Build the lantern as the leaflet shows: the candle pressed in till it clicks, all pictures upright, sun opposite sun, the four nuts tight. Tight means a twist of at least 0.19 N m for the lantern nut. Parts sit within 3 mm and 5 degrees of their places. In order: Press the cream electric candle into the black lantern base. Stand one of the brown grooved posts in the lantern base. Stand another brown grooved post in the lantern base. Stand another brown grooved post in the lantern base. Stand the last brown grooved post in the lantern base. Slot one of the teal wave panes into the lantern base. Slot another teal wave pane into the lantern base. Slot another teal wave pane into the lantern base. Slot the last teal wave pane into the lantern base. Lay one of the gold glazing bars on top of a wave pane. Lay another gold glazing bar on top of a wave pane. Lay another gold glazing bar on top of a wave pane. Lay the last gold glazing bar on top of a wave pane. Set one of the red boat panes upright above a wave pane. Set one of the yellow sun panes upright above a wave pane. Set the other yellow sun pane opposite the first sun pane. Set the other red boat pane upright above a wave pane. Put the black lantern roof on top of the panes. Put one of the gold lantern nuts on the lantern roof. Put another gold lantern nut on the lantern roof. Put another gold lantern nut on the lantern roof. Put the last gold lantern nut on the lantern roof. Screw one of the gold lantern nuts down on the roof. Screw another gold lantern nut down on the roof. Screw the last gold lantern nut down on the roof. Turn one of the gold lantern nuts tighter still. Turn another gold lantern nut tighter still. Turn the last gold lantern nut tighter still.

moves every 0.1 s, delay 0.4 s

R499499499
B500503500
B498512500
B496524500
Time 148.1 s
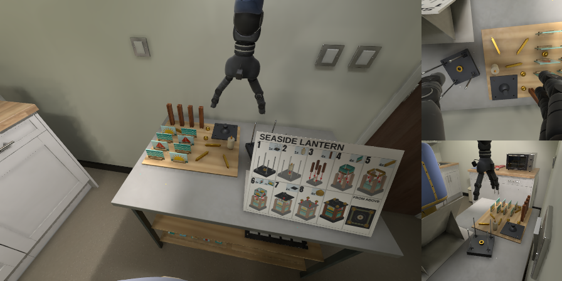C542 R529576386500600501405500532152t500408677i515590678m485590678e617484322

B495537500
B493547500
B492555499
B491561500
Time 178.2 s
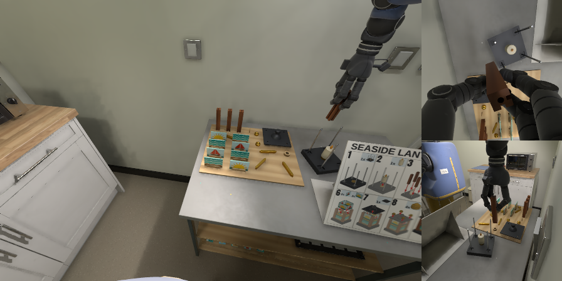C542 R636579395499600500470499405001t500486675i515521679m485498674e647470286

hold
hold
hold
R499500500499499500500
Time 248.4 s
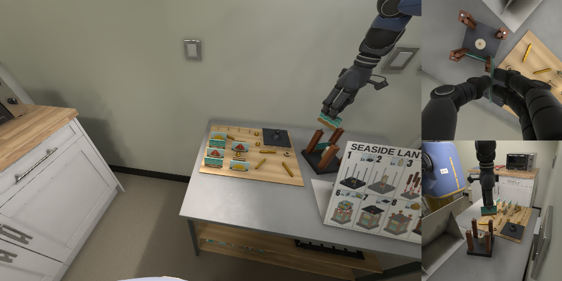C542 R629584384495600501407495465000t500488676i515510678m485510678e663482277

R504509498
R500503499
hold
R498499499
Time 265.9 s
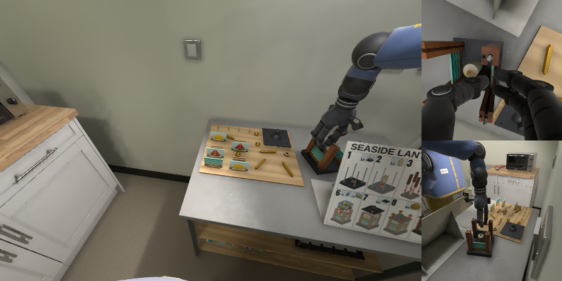C542 R623606376502600503401502485007t500484676i515514677m485514678e667489278

R441494496500483499500e480489521
R435498496501480499500e476489525
R432501496501480499500e474491527
R432504495500480500500e473494530
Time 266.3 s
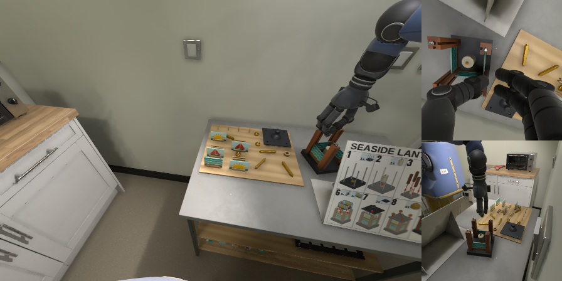C542 R612596375495600501404496473009t500484676i515515678m485514678e664485279

R432506495500480500500e471495531
R433507496501480500500e469497532
R433509495501480500500e466499533
R433510495500479500500e463500534
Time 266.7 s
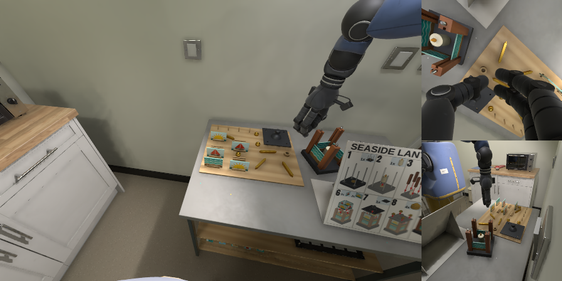C542 R589596374497600501413498450009t500483676i515515678m485515678e652480290

R433512495500480500500e460501534
R434513496500480500500e458503533
R435515496501480500500e456505533
R435518496501480500500e454507533
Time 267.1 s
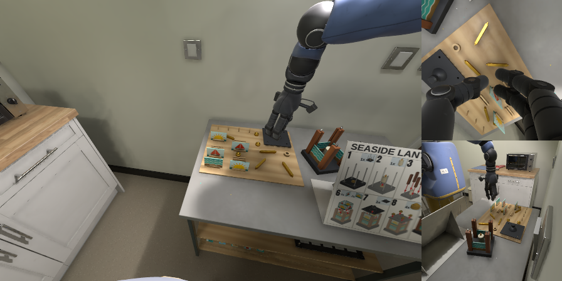C542 R558601372499600501434500424009t500483676i515515678m485515678e637477304

R436521496500481500500e452510533
R439524496500482500500e452513531
R448527496500485500500e459516527
R461527497501488500500e468517522
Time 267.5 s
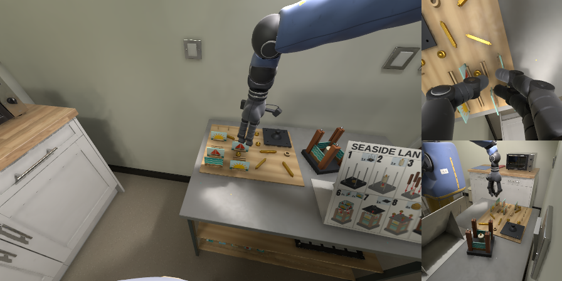C542 R534606371500600501456501410009t500483676i515515678m485515678e617478318

R477522498501493501500e482516515
R489516498500497501500
R497507499
R499502499
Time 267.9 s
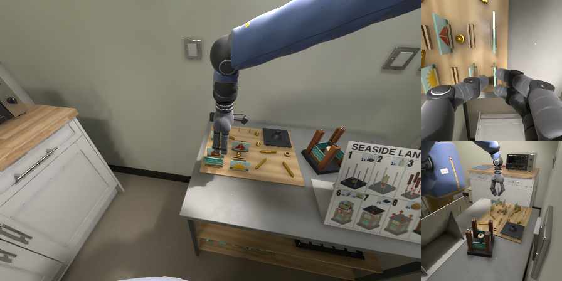C542 R511617370501600500479500402009t500483676i515515678m485515678e598483330

hold
hold
hold
R499507500t500498500i500503500m500503500
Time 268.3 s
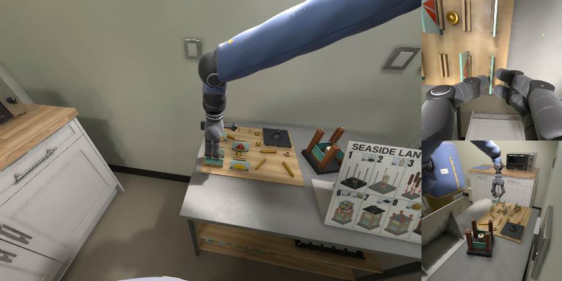C542 R507623369500600500483500401009t500483676i515515678m485515678e596486332

R499514500
R499518499i500502500
R499515500501500500500
R499509499
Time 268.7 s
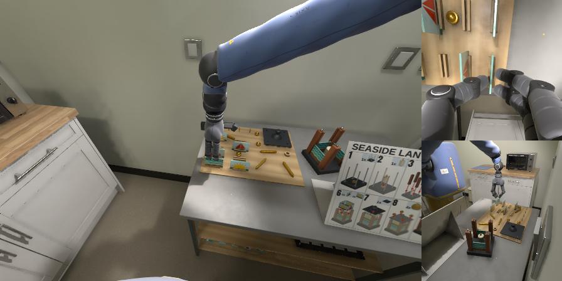C542 R507625369500600500483500401011t500482676i515516678m485516678e596487333

hold
hold
hold
Rt500504500i500495500m500496500
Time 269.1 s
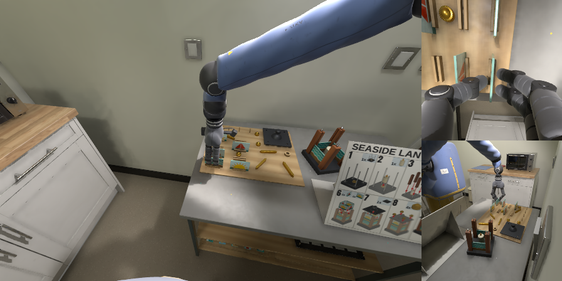C542 R507631369500600501483501401013t500481676i515517678m485517678e596491335

hold
Rt500504501i500495500
Rt500504500i500494499m500496500
Rt500505500i500495500m500496500
Rt500505500i500495500m500496500
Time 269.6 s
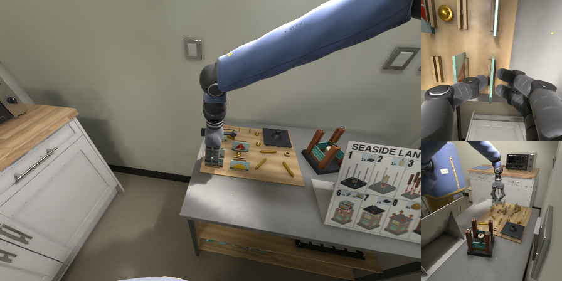C542 R507631369500600501483501401010t500483676i515515678m485516678e596491335

Rt500500499i500501500m500496500
Rt500505498i500496498m500497499
Rt500510495i500492496m500494497
Rt500515493i500488495m500491496
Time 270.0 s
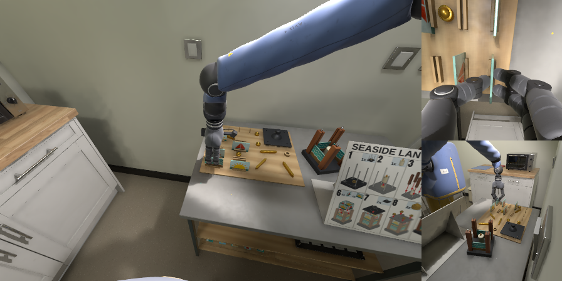C542 R507631369500600501483501401001t500487677i515511679m485512678e596491335

R498496499
R499490499t500513494m500491496
R500481499e502489494
R502471499500501500500e504481489
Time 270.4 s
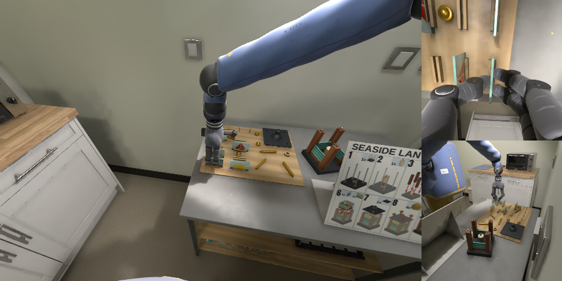C542 R507631369500600501483501401000t500488676i515510678m485510678e596491335

R508461499500506500500
R520454499500513500500
R533452499500520500500
R542456499500527500500e540482471
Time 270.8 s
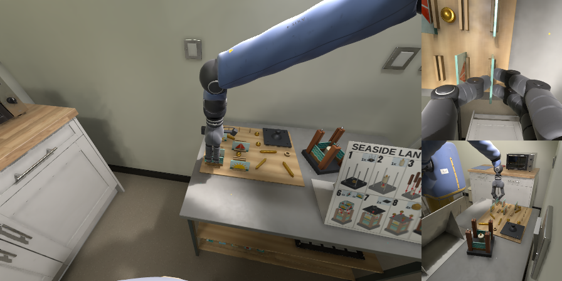C542 R507626369500600501483501401000t500489676i515510678m485510678e597486332

R549461499500532500500e543486469
R553467498500534500500e546491469
R556471498500536500500e547496469
R559475498500537499500e546499468
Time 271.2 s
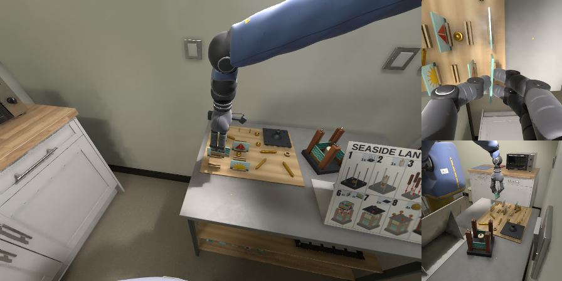C542 R520605369499600502457501410000t500489676i515510678m485510678e611477321

R559478498500537500500e544502467
R560480498500538500500e542503467
R561483498500539500500e540505467
R561485498500539500500e531494462
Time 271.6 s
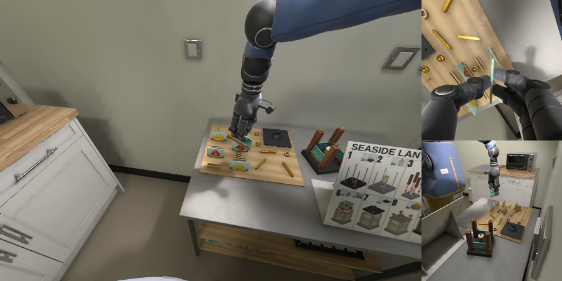C542 R540594368499600503422501437000t500489676i515510678m485510678e630474307

R562487498500539500500e527492461
R561488498500540500500e529500464
R562492497500540500500e532511469
R563493498500540500500e530512469
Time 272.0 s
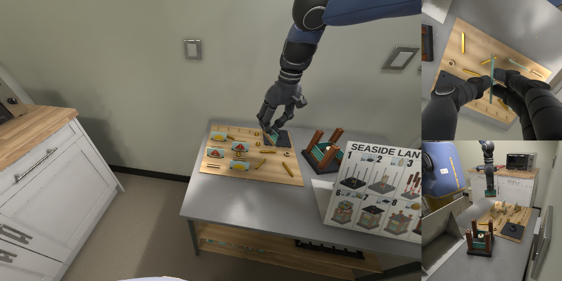C542 R569586367499600504400499495000t500489676i515510678m485510678e647474291

R563495498500539501500e522501467
R562498498500539501500e519501469
R562500498501540500500e522510473
R562505498501539500500e524520477
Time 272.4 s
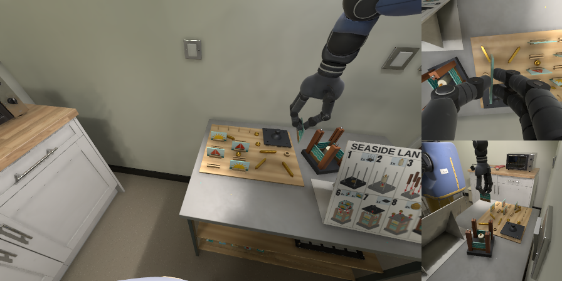C542 R592583367499600504410498544000t500489676i515510678m485510678e660476276

R557510498500535500500e522522482
R546515498500529500500e519522488
R530517499500521500500e514518494
R515515499500511499500e508512498
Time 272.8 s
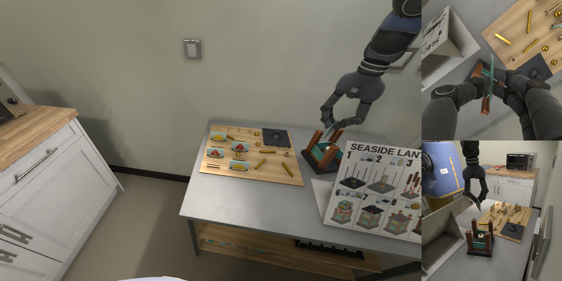C542 R619583366499600505449495586000t500489676i515510678m485510678e668479264

R504509499500504499500
R499503499
hold
hold
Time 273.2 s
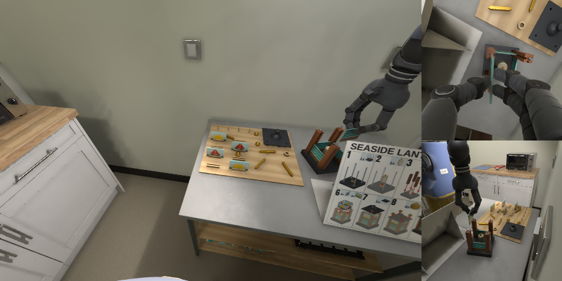C542 R636589366499600505485495599000t500489676i515510678m485510678e674486260

hold
R499501499501500497500
R498504499501501495500
R498504499
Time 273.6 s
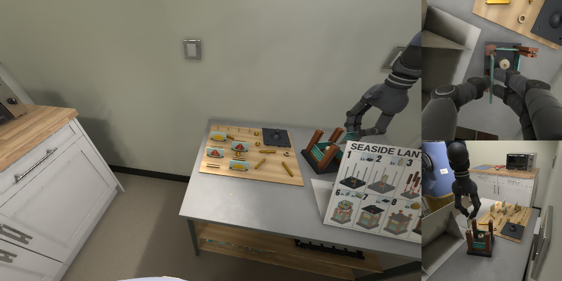C542 R637591365500600505487495599000t500489676i515510678m485510678e674486260

R498503499
R497502499
R495501499
R496500499500500501500
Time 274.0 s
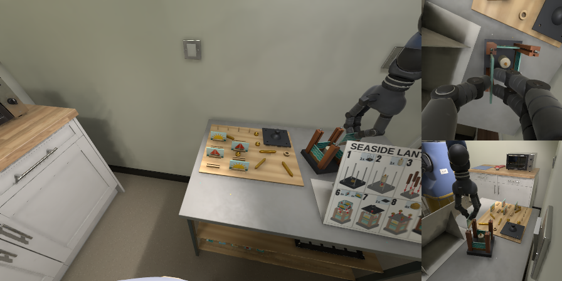C542 R637593365504600506487495599000t500489676i515510678m485510678e674486261

R499501499500500502500
R502502500500500503500
R502502500500500504500
hold
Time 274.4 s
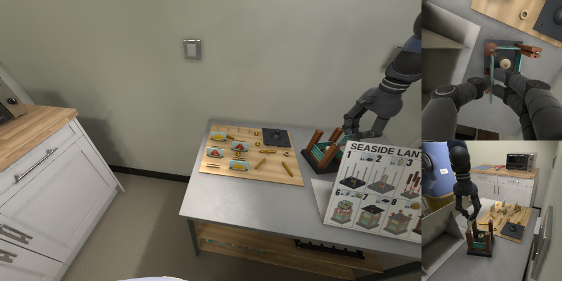C542 R636594365503600506487495599000t500489676i515510678m485510678e674487261

hold
hold
hold
R499503500
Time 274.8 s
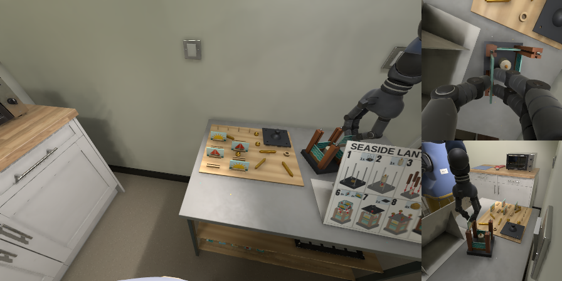C542 R637595365499600506488494599000t500489676i515510678m485510678e675489260

R499511499501500499500
R499521499502500500500e506512500
R499529498504500500500e510517496
R499534498505500500500e513523495
